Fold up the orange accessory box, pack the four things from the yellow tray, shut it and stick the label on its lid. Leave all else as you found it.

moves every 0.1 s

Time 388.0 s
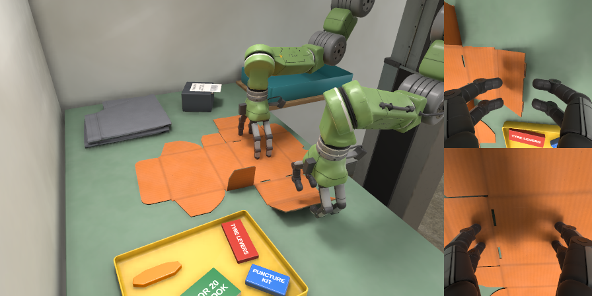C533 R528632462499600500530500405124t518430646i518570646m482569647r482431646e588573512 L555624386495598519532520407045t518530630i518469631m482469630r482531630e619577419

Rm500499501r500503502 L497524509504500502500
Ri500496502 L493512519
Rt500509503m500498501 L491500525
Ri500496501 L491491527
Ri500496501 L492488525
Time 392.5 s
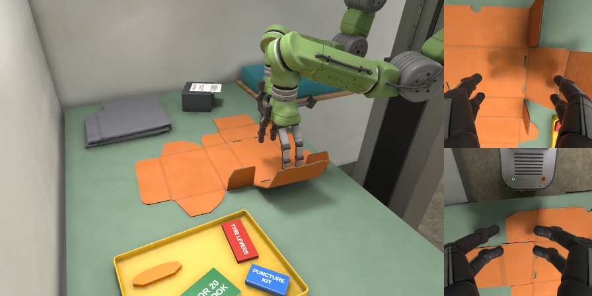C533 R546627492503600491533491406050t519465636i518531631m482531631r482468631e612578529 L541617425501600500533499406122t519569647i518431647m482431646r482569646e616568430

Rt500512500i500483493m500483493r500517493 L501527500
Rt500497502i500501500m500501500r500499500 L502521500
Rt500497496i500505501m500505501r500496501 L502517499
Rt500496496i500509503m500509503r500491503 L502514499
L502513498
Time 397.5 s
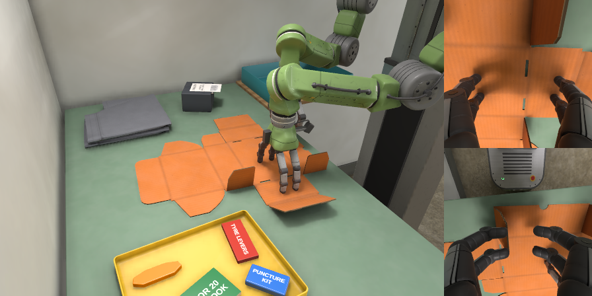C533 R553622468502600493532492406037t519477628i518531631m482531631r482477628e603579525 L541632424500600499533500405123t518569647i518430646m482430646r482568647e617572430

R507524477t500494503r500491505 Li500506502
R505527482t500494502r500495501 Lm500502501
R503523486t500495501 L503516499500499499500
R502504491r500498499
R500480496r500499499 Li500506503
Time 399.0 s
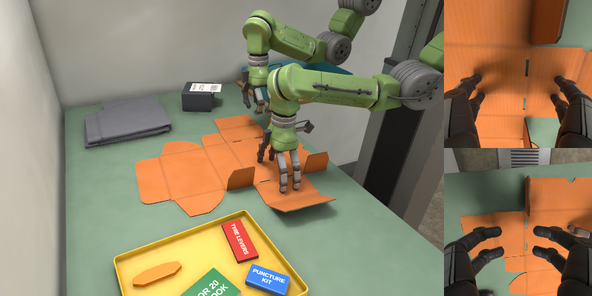C533 R532615482503600491532491406046t519469631i518531631m482531631r482469631e592576520 L541632424499600500532500405123t519569646i518431646m482431647r482569647e618572430

R443501495
R444502493 Lr500497502
R444505492
R448510492 Li500508503
R461523490 Lm500502501
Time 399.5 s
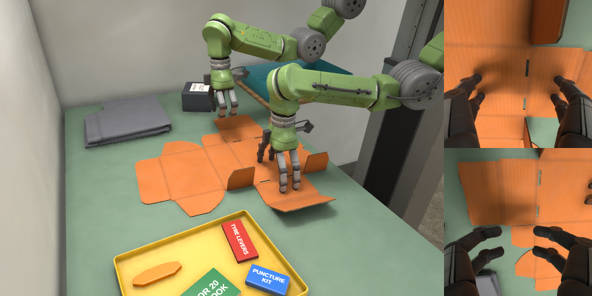C533 R504617479504600492532491406046t519469631i518531631m482531631r482469631e569570511 L541632424499600500532500405122t519568646i518431646m482431646r482569647e617572430

R477534489 Lt500494502r500497501
R489538491
R496533494
R499526495
R500519495
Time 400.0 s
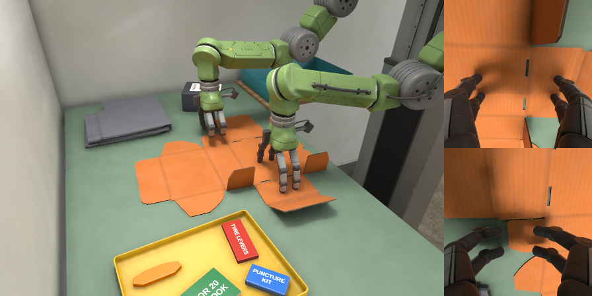C533 R496632476504600492532492406046t519469631i518531631m482531631r482469631e564570509 L541632424500600500532500405121t519568647i518431647m482431647r482569647e617572430

R500512494 Li500509503
R501508493 Li500509502
R502504492
R503504491 Lt500495502r500496501
R502504492
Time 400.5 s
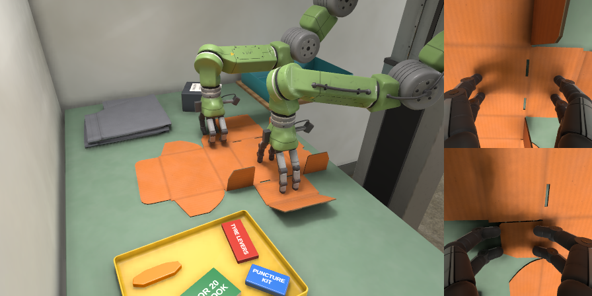C533 R496636473502600493532492406048t519466631i518531631m482531631r482467631e565570508 L541632424499600500532500405121t519569647i518431646m482432647r482569647e617572430

Rt499503500
Rt499505500r500504500
Lr500496501
R501503496t500506499r500505500 Lm500500501
R501501496t500507499 Li500507503
R501497496r500506500
R501494496t500508499 Lr500496500
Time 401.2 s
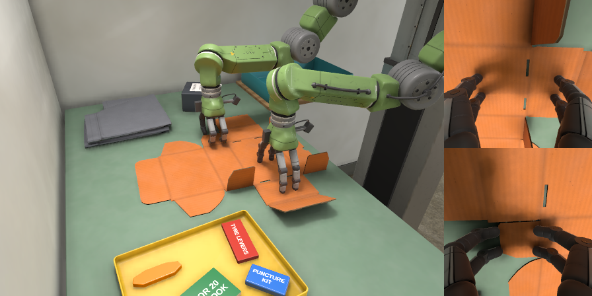C533 R497635473502600493532492406049t518466632i518531631m482531631r482467631e565570508 L541632424500600500532500405121t519569647i518432647m482432647r482569647e617572430

R501491495r500506499 Lt499494501
R502488492t501508498r500506499 Li500507502
R503485490t501509497r500506498 Lm500500499r500497501
R505482486r500507498
R506481482t500509496
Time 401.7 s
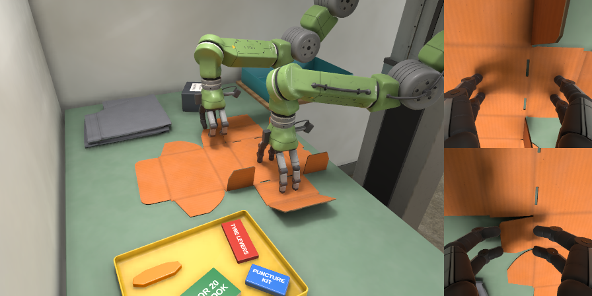C533 R497627471502600493532492406048t519467631i518531631m482531631r482468631e565569507 L541632424500600500533500405121t519569646i518432647m482432647r482568646e617572430

R508483476t500509497 Lr500497502
R510487471 Lm500499500
R511494468t500507499 Lr500498502
R511501466t500504500
R511508467t500501501r500497503 Li500507502
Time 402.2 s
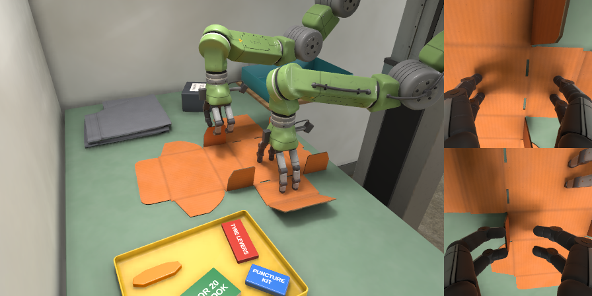C533 R502620457502600493532492406039t519476628i518531631m482531631r482476628e565567501 L541632424499600500533500405120t518568647i518431647m482431646r482567647e617572430

R510514469t500498502r500495504 Li500507502
R509520473t499496502r500493504
R507526477t499495502r500492504 Lt500496501r500500501
R505528482t500495501r500493502
R503524486r500495501 Lt500497501
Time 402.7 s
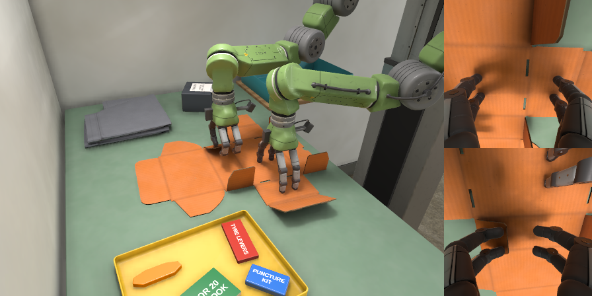C533 R506629444503600493532492406044t518471630i518531631m482531631r482469632e565566495 L541632424499600499533500405120t518567647i518431646m482431646r482568647e617572430

R501504492
R499481496 Lm500501501r500501500
R498466502 Lt500498501
R497464510r500501499
R496471525r500502499 Li500506503
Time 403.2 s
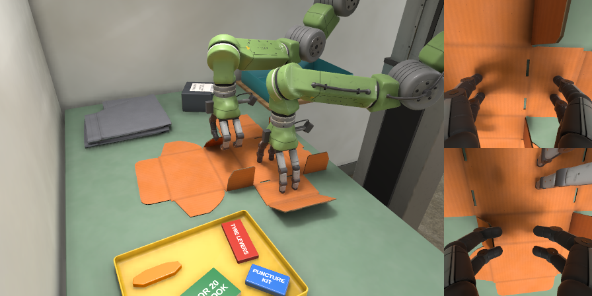C533 R507622444502600492532492406045t518469630i518531631m482531631r482466632e565565496 L541632424499600500533500405120t518567647i518432646m482431647r482568647e617572430

R495480539r500502499 Lt501498501
R496491549r500502499
R496499553 Lr500501499
R498504554 Lt501499500
R500507553
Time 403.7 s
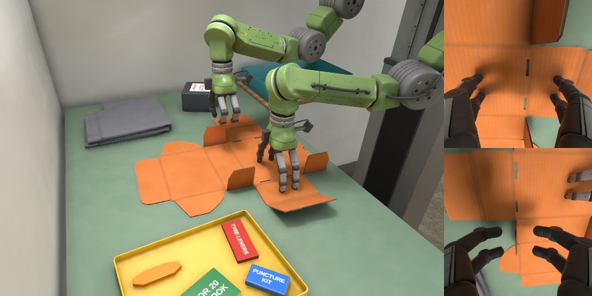C533 R505615469503600491532491406045t518469630i518531631m482531631r482469630e570570508 L541632424500600500532500405120t519568647i518432647m482431647r482569647e617572430

R503511552
R506514551 Lt500500501i500505502
R509517549
R511518547 Lm500500499
R511519543 Li500505501
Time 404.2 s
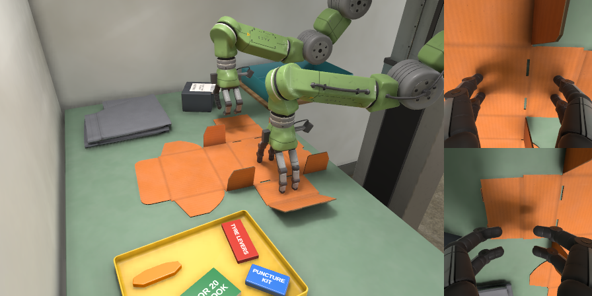C533 R509622496503600491532491406045t518469630i518531631m482531631r482469630e580575519 L541632425500600500532500405120t518568647i518432647m482432647r482569646e617572430

R510520537 Li500504501
R507524524
R503526510
R501522500 Lr500500501
R501517496 Lt501500500i500503502m500499501
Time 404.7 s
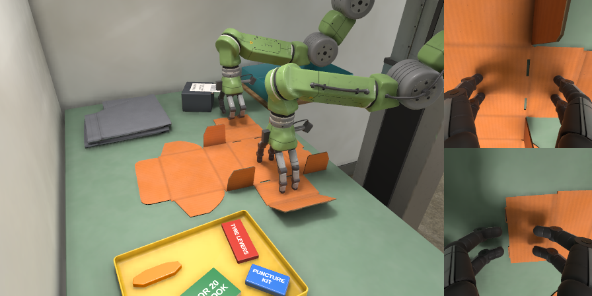C533 R512633507503600492532491406045t518469630i518531631m482531631r482469630e586577522 L541632425501600500532500405120t518568647i518432647m482432646r482569646e617572430

R501511493 Lr500499501
R501507492 Lt500501500
R501503491 Li500503501
R503503490r500500501
R502503492t500500501 Lr500499500
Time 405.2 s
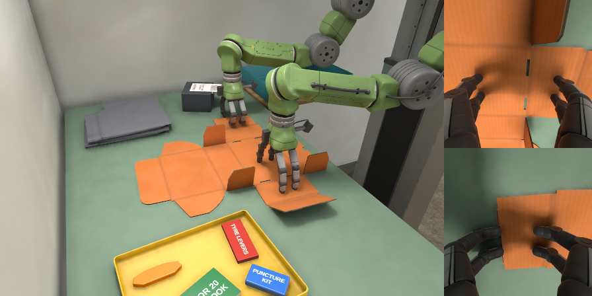C533 R513636504502600493532492406047t518467630i518531631m482531631r482468630e587578522 L541632425500600500532500405120t518568647i518432647m482431647r482569647e617572430

Li500502501
Lm500500499
Rt500504500r500503501 Lt500501500
R501503495r500504501
R501500495t500505500 Li500501501
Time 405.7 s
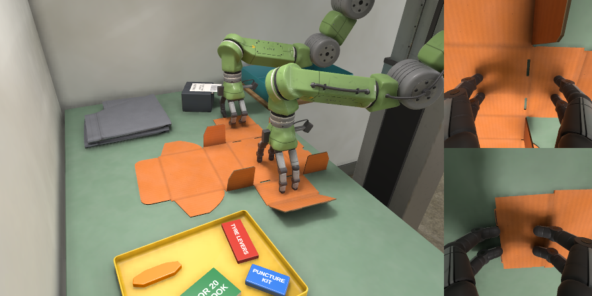C533 R513636504502600493532493405049t518466631i518531631m482531631r482467631e587578522 L541632425500600500532500405120t518568647i518433647m482432646r482569646e617572430

R501496495t500506500 Lr500498500
R501493495r500505499
R501489494t500507498r500506499 Li500500501r500498501
R502484491t500508497r500506498
R503479488r500507498 Lr500498501
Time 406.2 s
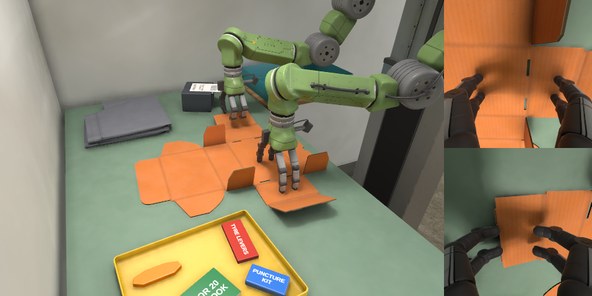C533 R513630503502600493532492406049t518466632i518531631m482531631r482466632e586577522 L541632425500600500532500405120t518568647i518433647m482431646r482569646e617572430

R505476482t500509497
R508475475t500509497r500507498
R511478464t500510497 Lt501501499i500499500
R513483461t500509497r500507498
R506488482498499498500t500508498 Li500499500
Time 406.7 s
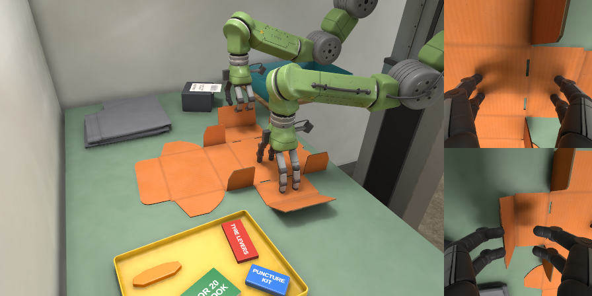C533 R518617490502600493532493406040t518474628i518531631m482531631r482473629e586575519 L541632424499600500532500405122t519569646i518431646m482431646r482568646e617572430

R495492511497500498500t500502500r500502501 Lt500501500
R486500534495500498500t500495502r500498501
R484513541494500498500t500494502r500496501 Lm500501501r500500501
R487526533493500497500t500495502r500496501
R492532519493500497500r500497501 L504516499t499500501i500501501
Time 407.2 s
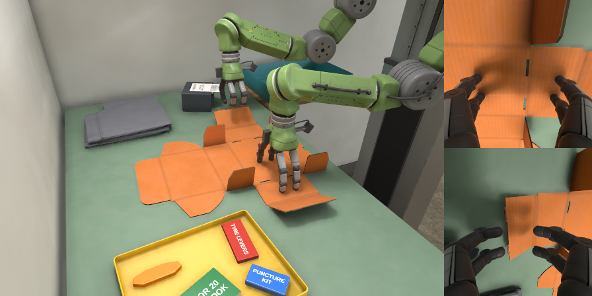C533 R513622506507598483532481407045t518470630i518531631m482531631r482470630e584575523 L541632424499600500532500405123t519570646i518431646m482431647r482568646e617572430

R498531502494500498500 Lr500500501
R502525490496501499500 Li500500501
R506513480 Lt499498500
R507500474500500500500 Li500500501
R508491472
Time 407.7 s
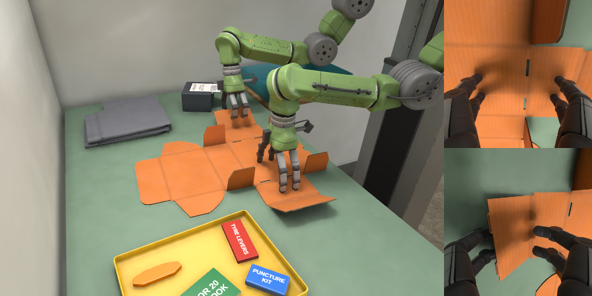C533 R515629498508597478531476408046t518469631i518531631m482531631r482469631e585577523 L541632424499600500532500405122t518569646i518431647m482432647r482568647e617572430

R507489474 Lr500500501
R504493483500500500500 Lt500498501
R501499491
R502507489494500498500 Lt501498501
R504511483488500496500 Lm500499500r500501500
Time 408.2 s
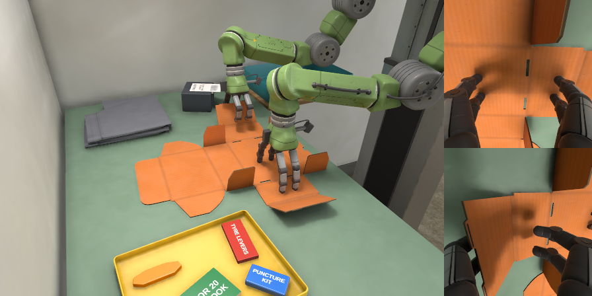C533 R518628490509596473531471409046t518469631i518531631m482531631r482469631e586577522 L541632424499600500532500405122t518569647i518431647m482432647r482568647e617572430

R504499483489500496500
R503484486494500498500t500500499
R503479487t500501499
R503483487 Lt500498500
R503486487r500502500
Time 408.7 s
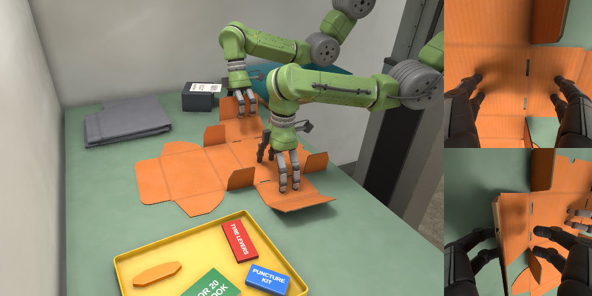C533 R520622485511593465530464412047t518467630i518531631m482531631r482467631e586577521 L541632424499600500532500405122t518569647i518432647m482431647r482568647e617572430

R503487487502500500500t500502500
R504489485504500500500t500503500r500503500 Li500499500
R504490483506500501500 Lr500501500
R505491482506500502500t500503500
R505492481507500502500
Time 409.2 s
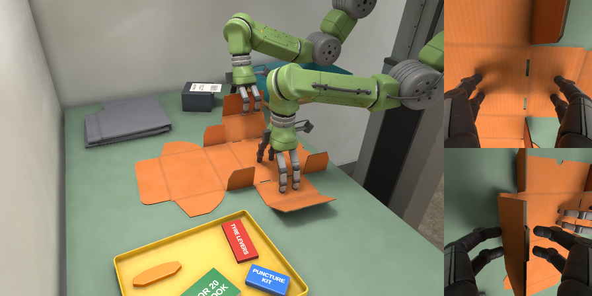C533 R522616478509596472531471409046t518469630i518531631m482531631r482469631e586576519 L541632424499600500532500405121t518569646i518431647m482431647r482568647e617572430

R507492476510500503500t500502500
R507493473512500503500 Lm500501500
R505496480508500502500
Rt500501500r500499500
Lm500501500
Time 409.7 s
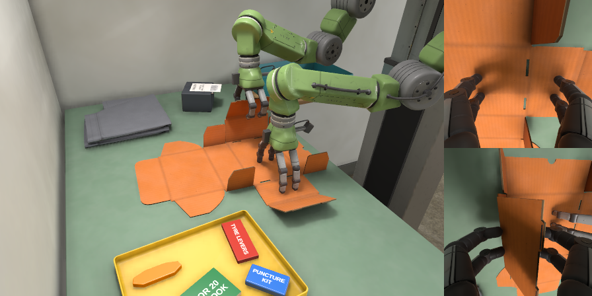C533 R525613469505599486532485406045t518470630i518531631m482531631r482470631e585574514 L541632424499600500532500405121t518568646i518431646m482431647r482568647e617572430

Lr500502500
hold
Lm500501500
Rt500500501 Li500499501
Rt500499500 Lt501499501
hold
R499502499
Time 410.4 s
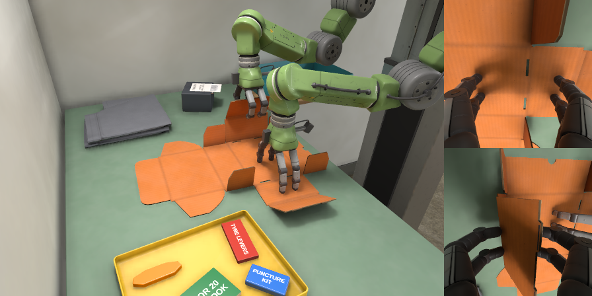C533 R525613469505599485532485406046t518469631i518531631m482531631r482469631e585574514 L541632424499600500532500405121t519569647i518431647m482432646r482569647e617572430

Lt500499501r500502500
Li500499500m500499500
R496502508
R491503523501500500500
R487501536t500501501 Lt500499500
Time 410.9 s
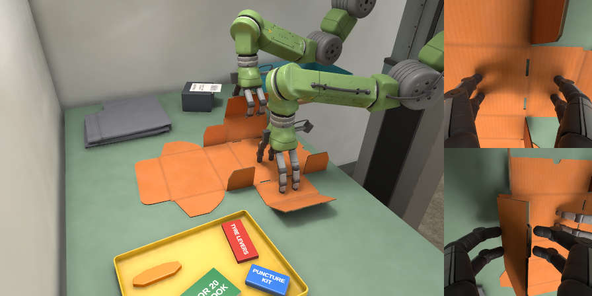C533 R524613472505599486532485406046t518469630i518531631m482531631r482469631e585574516 L541632424500600500532500405121t519568647i518431647m482431646r482569647e617572430

R485496542502501501500 Li500499500r500502499
R486486541503501501500 Lm500501500
R487472536503500501500t500500499
R498466523504500503500t500504499i500494500m500494500r500506500
R514469506507500507500t500509500i500489500m500489500r500511500 Lr500501500
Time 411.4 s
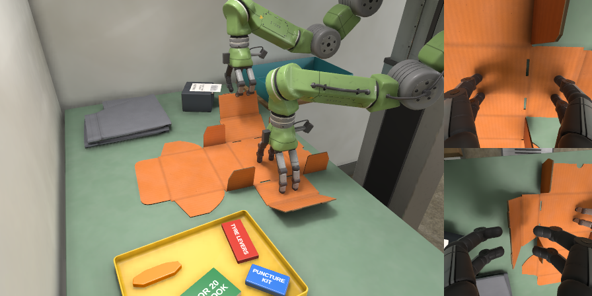C533 R518603493502599489531489406043t518470631i518530631m482530631r482470631e585569520 L541632424500600500532500405121t519569646i518432647m482431646r482569646e617572430

R529481493507500512500t500512500i500488500m500488500r500512500e542486508 Le504505501
R538493487504501515500t500501499i500498499m500498499r500502499e555497516 Lm500500501
R541501486499501516500t500503497i500494496m500494496r500507496e557512524 Le505502501
R542507489496500516500t500499500i500497500m500497500r500503500e555519533 Li500499500e505499501
R540508491495500517500t500502501
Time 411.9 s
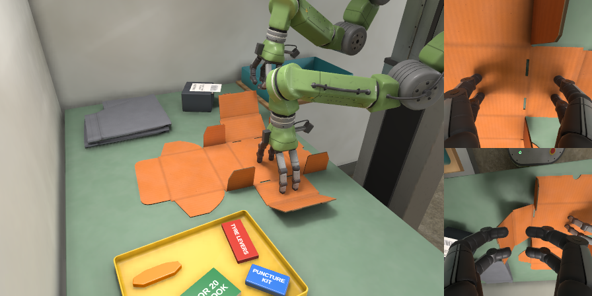C533 R537599489476597493531501405023t518479629i518518629m482518629r482482629e611570530 L541632424500600500532500405122t519568647i518431647m482431647r482569647e617572430

R541510492494500517500t500503502m500499502r500501502 Lt500499501
R534513491494500517500t500503500i500496499m500496499r500504499
R523521489494500516500t500507496i500489494m500489494r500512494 Lm500501500r500499500
R508528487494500515500t500501500i500499500m500499500r500502500 Lr500499500
R495533487494500513500i500504502m500504502r500496502
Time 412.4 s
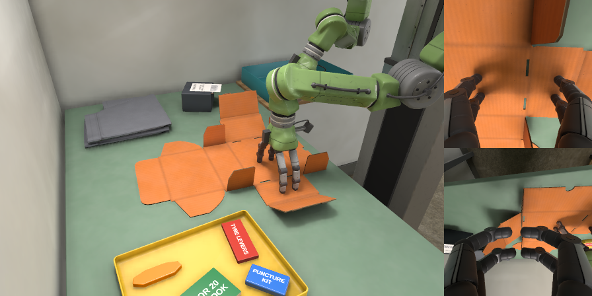C533 R552607484448584484531501405011t518485628i518511627m482511627r482489627e624570557 L541632424500600500533500405122t518569647i518431646m482431647r482569646e617572430

R490534489495500511500t500498502
R493533493496500510500
R497526497497499507500
R498514499 Lr500499500
Lt500499500m500502500
